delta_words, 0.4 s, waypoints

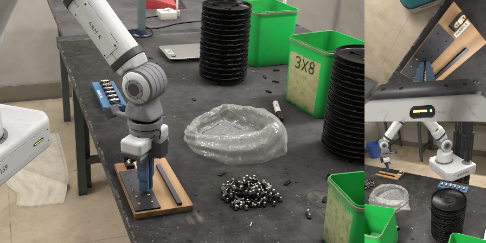R -58 591 972, 2 100 -1, 48 0 88, 4. Camera 1385, 1 42 91, 100 -3 0

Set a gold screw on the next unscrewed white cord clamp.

R left 5 up 38 away 21 ccw 18 open 1
